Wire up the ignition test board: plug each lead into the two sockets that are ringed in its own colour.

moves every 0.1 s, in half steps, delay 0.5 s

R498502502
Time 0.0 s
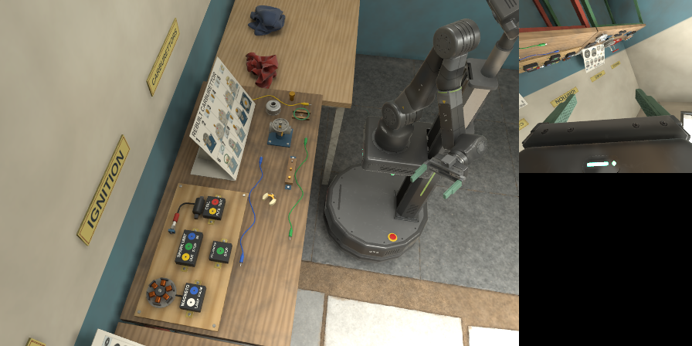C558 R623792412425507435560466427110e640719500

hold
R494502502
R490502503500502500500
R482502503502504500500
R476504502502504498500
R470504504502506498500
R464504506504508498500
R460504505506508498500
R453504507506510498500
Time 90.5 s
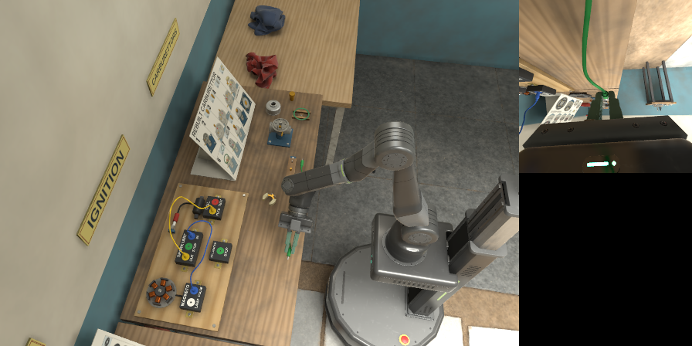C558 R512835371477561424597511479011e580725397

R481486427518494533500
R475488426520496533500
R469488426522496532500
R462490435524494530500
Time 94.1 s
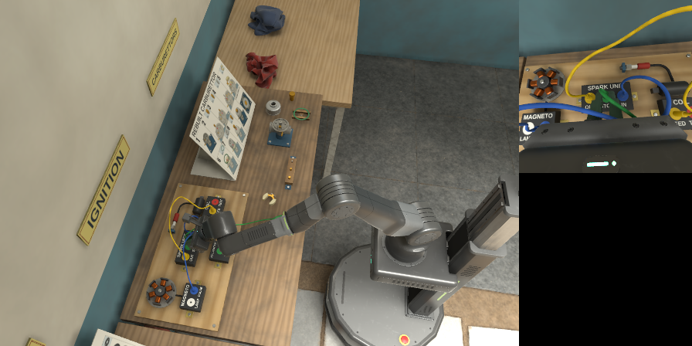C558 R424837387440580511518500598010e542753376

R502506498
R502512498
R502520498
R502526498
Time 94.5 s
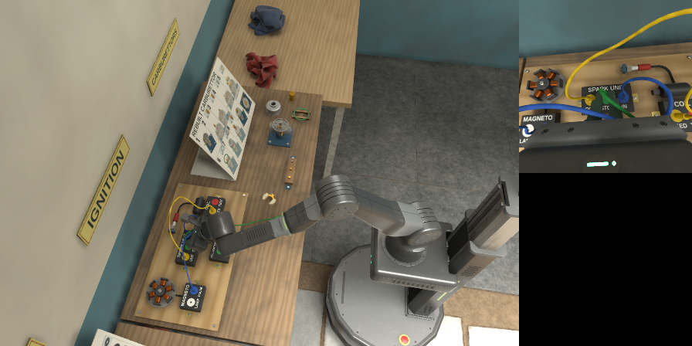C558 R423837387440579511518500598010e542754376

R502526498
R502522498
R502518498502500500500
R502514498
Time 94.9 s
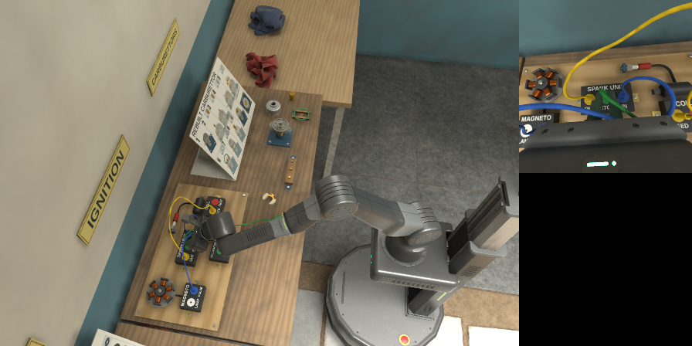C558 R424839387440579511518500598010e541754376

hold
R502510498
hold
hold
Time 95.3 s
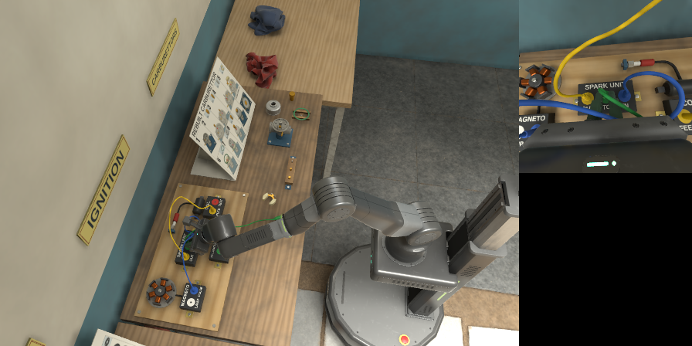C558 R424843387440579511518499598011e540756376

hold
R502512498
R502518498
R502526498
R502528498
R502532498
R502534498
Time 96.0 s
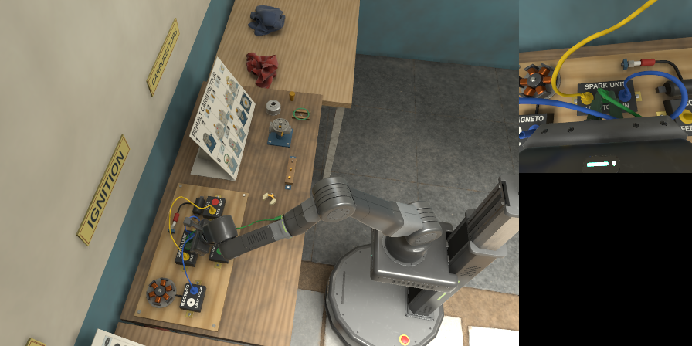C558 R424844387440579511518499598011e540756376

R502534498
hold
hold
R504514498
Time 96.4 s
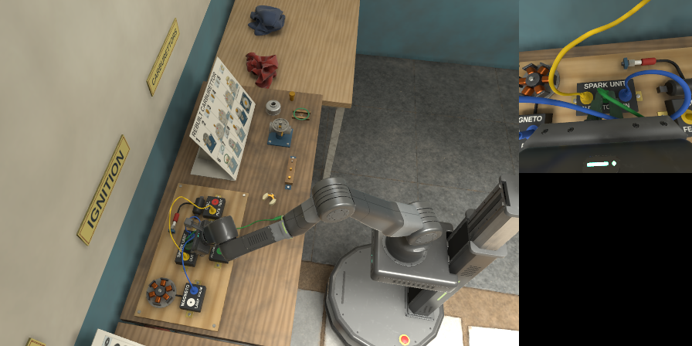C558 R424845387438578511517499598011e539757376

R504502498
R504500498
R504498498500500498500
hold
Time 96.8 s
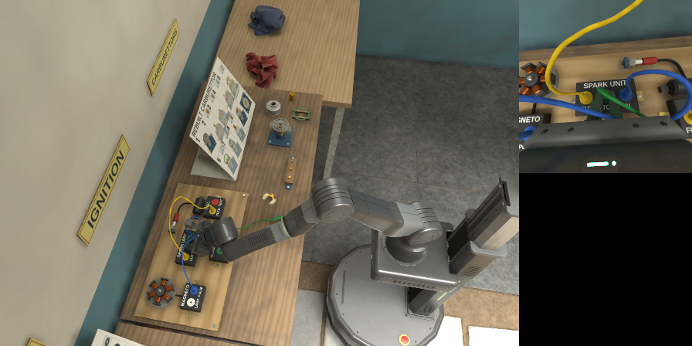C558 R423846387438578511517499598011e539757376

hold
R504500498500500500517
hold
hold
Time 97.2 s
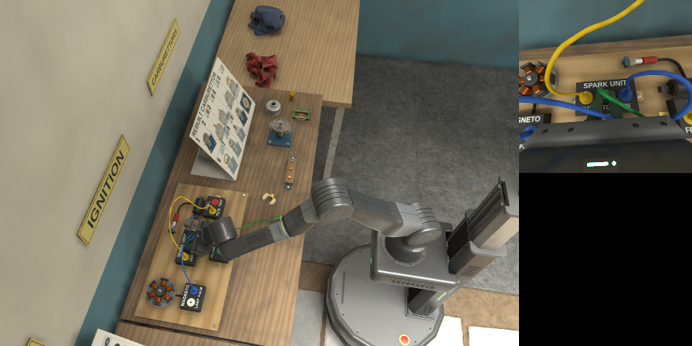C558 R423846387440579511517500598011e539757376

hold
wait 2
R500500496
hold
hold
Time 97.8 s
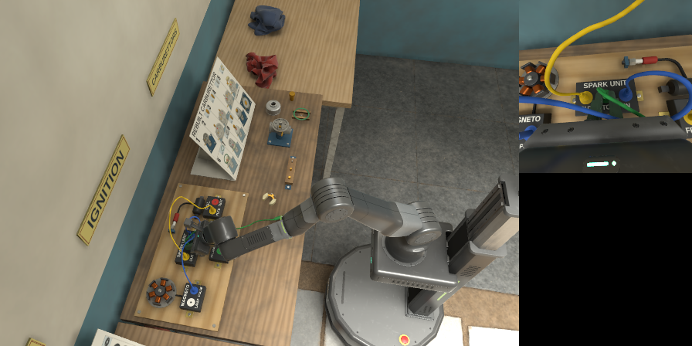C558 R424846387440579511517500598017e539757376

hold
R506496496
R514486495
R526470494
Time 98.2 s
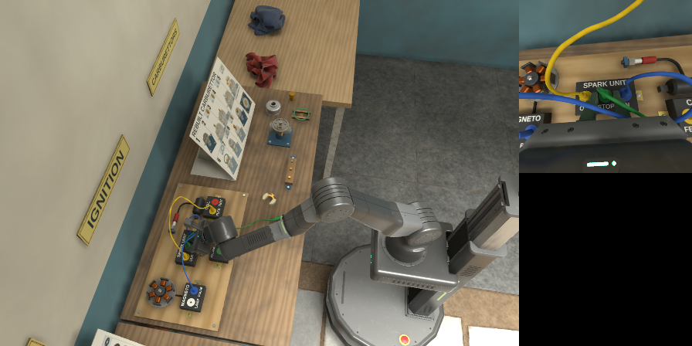C558 R424846387440579511517500598028e539757376

R539456491
R555446490502500496500
R567444492505498492500
R574454499507496488500
R576468505511494483500
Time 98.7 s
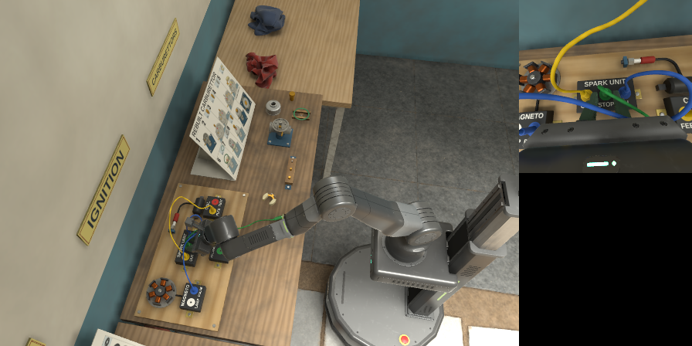C558 R426842387440579511517500598028e542753376

R575482513516494475500
R571492521518492469500
R567500524518492465500
R564504528516492465500
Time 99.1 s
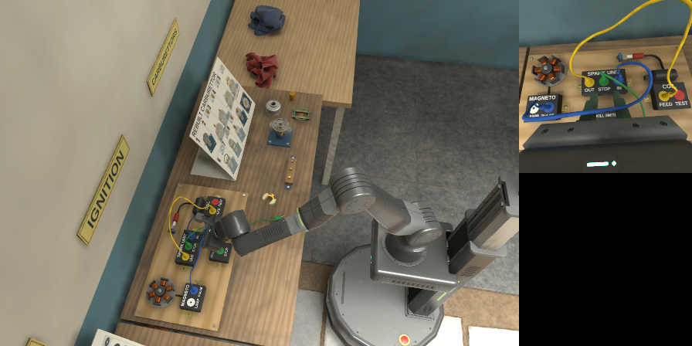C558 R440831386443581512516496599028e554742377

R562508530515492463500
R560510532513492463500
R556514532511492463500
R554516532509492462500
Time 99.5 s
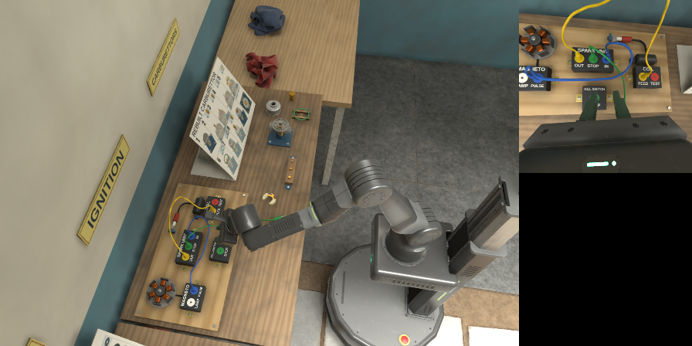C558 R455828391460589520508482598028e560737377

R552516532507494460500
R550516531505494460500
R548518531503494460500
R548520529501494462500
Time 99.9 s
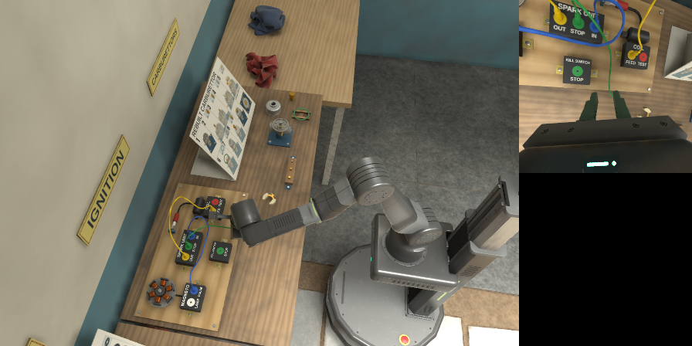C558 R468829398483595527495472596028e560737379

R546522527499494462500
R542524525497496462500
R538526525495496462500
R539526523495496462500
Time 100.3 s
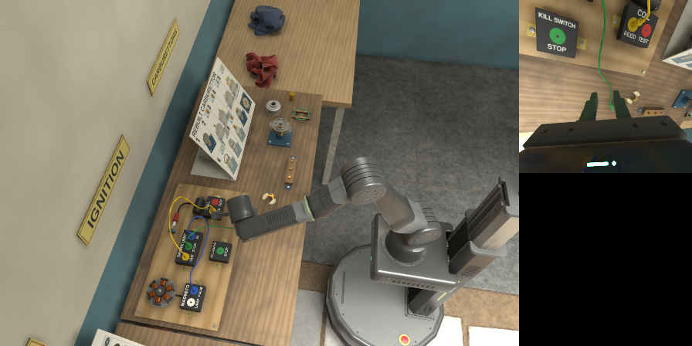C558 R480833406513595530480473594028e556740381

R537528520493496461500
R535532516492498463500
R529532514494500470500
R523528512496500476500
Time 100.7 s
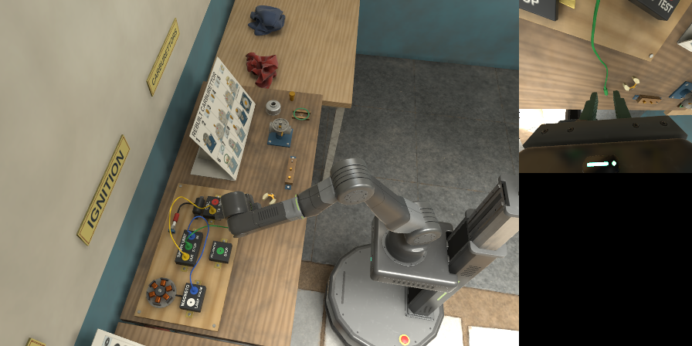C558 R488838411535589528471482594028e549745383

R518520507497498484500
R512514503499500492500
R506508500
R502504498
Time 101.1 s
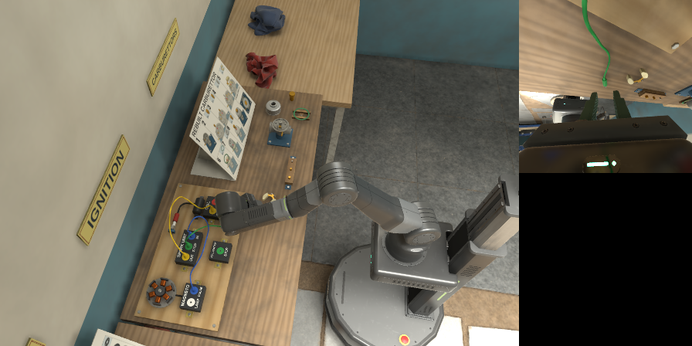C558 R495844416557579524467495594028e541753386

R500502498500500500500
hold
R502502498
R506508498502500496500
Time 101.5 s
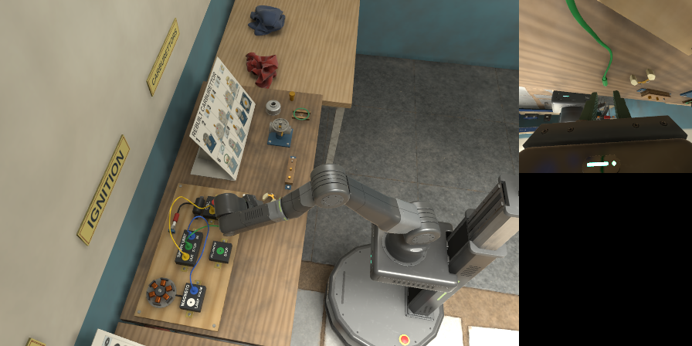C558 R497847417563574523466500594028e538756387

R510514501503498492500
R516524503505498490500
R524530506505498486500
R526534506505498486500
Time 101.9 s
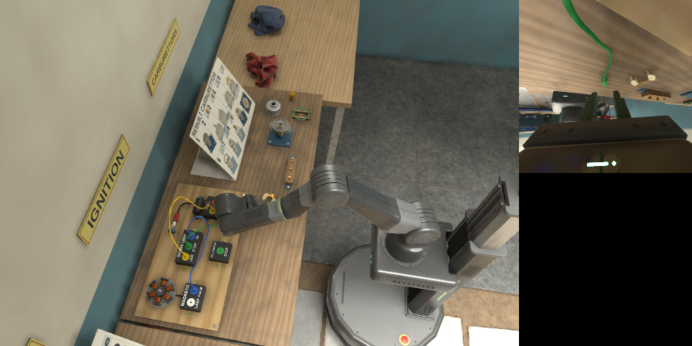C558 R498847417563574523466500594028e538757387

R522534505505500488500
R516530503502500494500
R510522501
R506516498
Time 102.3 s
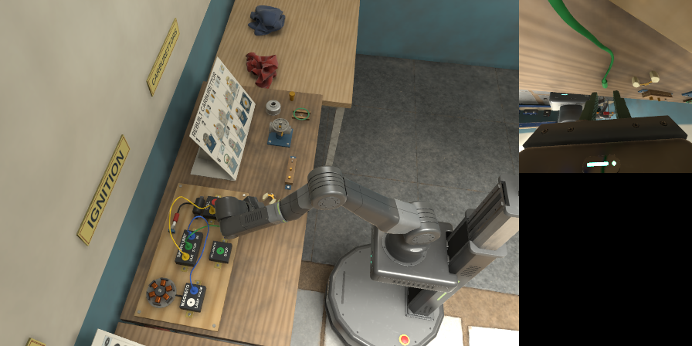C558 R501852418569568526465500594028e535760387

R504512498
hold
hold
R502506498500500500472
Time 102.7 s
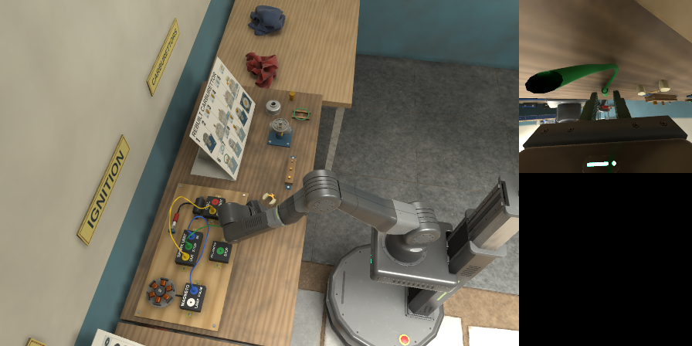C558 R504857419571564527465500594028e533763387

hold
hold
hold
hold
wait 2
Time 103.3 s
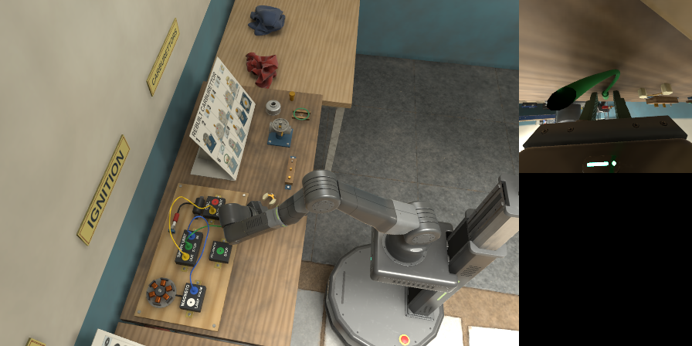C558 R504858419572564527465500594022e533764387

hold
R502500498502500502500
R500492498504498504500
R500478496508494507500
R499468492513492511500
R499464488519490517500
R497464488521488521500
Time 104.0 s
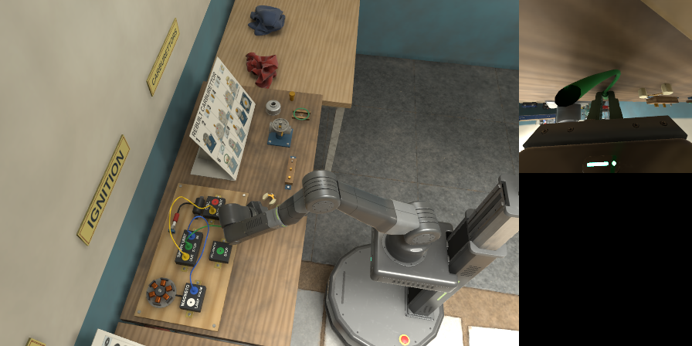C558 R504858419572564527465500594010e533764387

R493466485520486525500
R491466481520486529500
R489468477520486531500
R486470475516486531500
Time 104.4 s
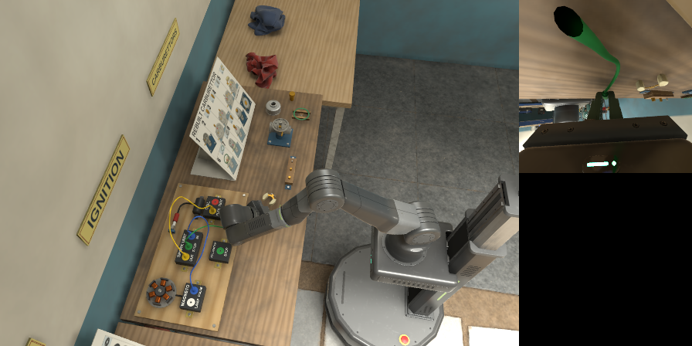C558 R504853419566566535461491592010e538757383

R482472473512486533500
R480474471508486535500
R478476468504488536500
R476480468502488536500
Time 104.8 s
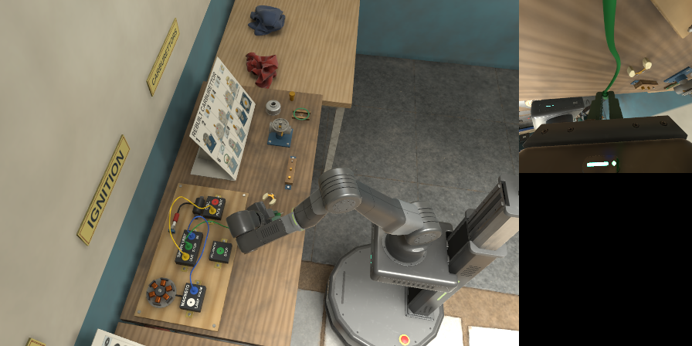C558 R503845416548571551456469584010e548747378

R474482468498488536500
R470484466492488536500
R468486464488488533500
R466490466484490531500
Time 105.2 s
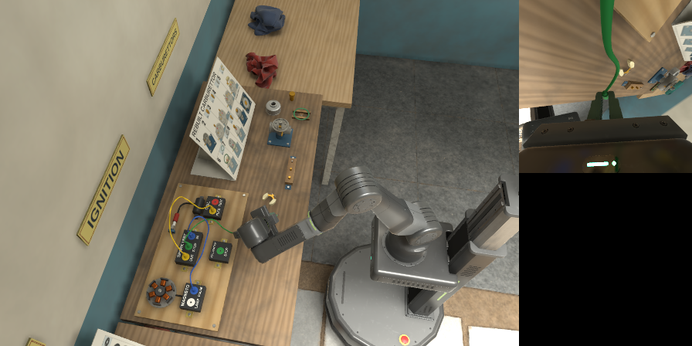C558 R499839410523576561458451577010e558739374

R462494465478490529500
R460496465474490526500
R456498465472492524500
R454502465469492520500
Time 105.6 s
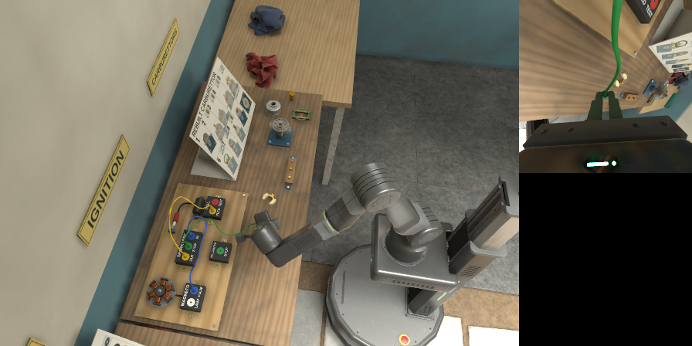C558 R493835403497581559466444575010e566734374

R448504466467492516500
R444504466465492514500
R442506468465492514500
R442508472465492516500
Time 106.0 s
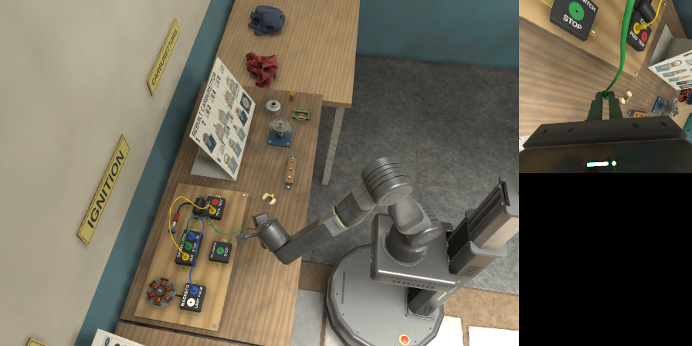C558 R484833396476587544471450582010e571731375

R443510476467492518500
R447510480469492520500
R455512483470492522500
R461512487472494522500
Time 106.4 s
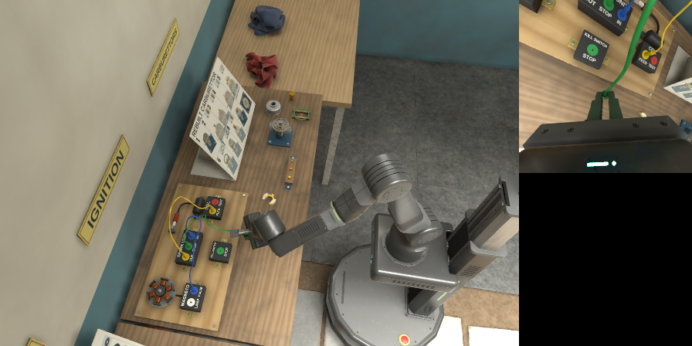C558 R473834389464591520471469591010e569731378

R466510492477494520500
R472510494481496515500
R480508495489498509500
R488504493494498506500
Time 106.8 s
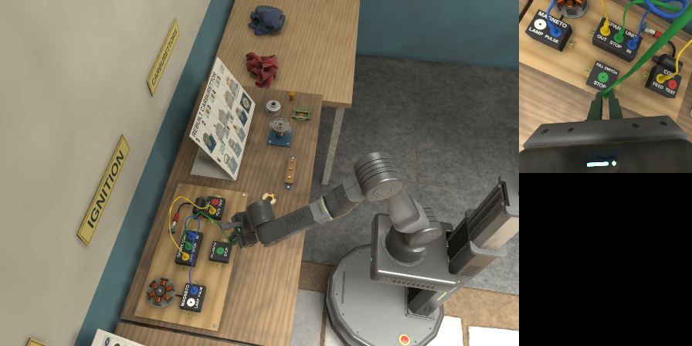C558 R460836385451587495469488594010e564734381

R496504496
hold
R500502496
hold
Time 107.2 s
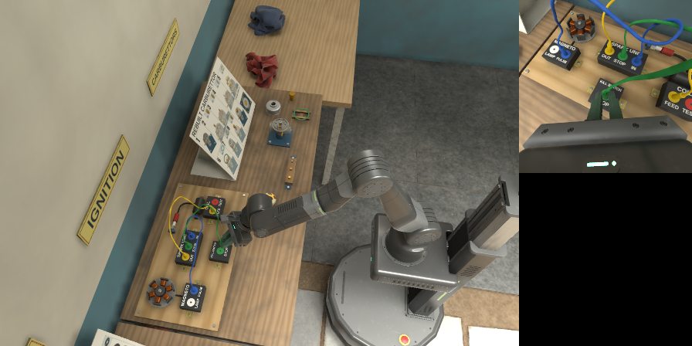C558 R453838384441578480466499594010e560736384

hold
R502508498
R502516498
R502522496
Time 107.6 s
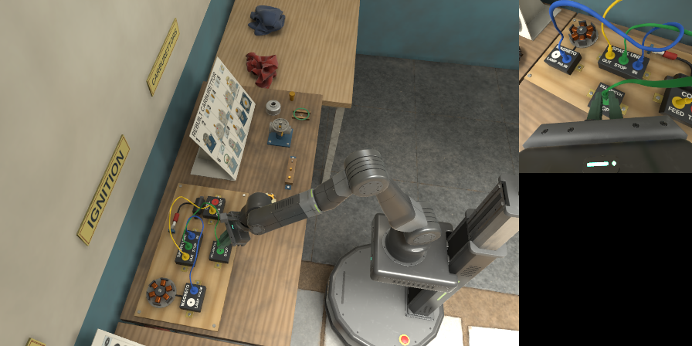C558 R452838384439576478465500594010e560736385

R502524496
R502522496
R500518498
R500514498
